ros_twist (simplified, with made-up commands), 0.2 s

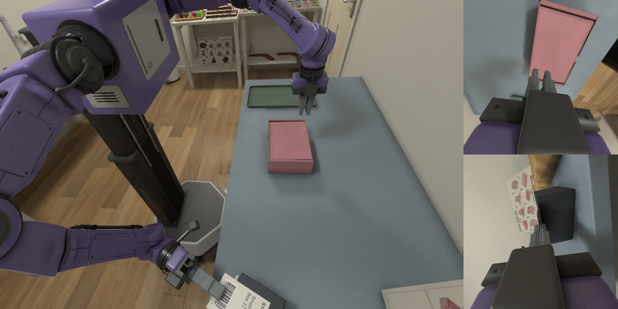R 350 -503 78, 91 -41 -10, -9 4 -99, 0. L 568 18 183, 0 0 -100, -100 -3 0, 12. Base. Camera 446 -588 623, -16 66 -73, 99 13 -10

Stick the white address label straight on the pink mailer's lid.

right_twist: {linear: {x: 0.001, y: 0.000, z: 0.004}, angular: {x: 0.00, y: 0.00, z: 0.00}}
right_gripper: {position: 0.000}
left_twist: {linear: {x: 0.000, y: 0.000, z: 0.000}, angular: {x: 0.00, y: 0.00, z: 0.00}}
left_gripper: {position: 0.012}
cmd_vel: {linear: {x: 0.000, y: 0.000}, angular: {z: 0.00}}
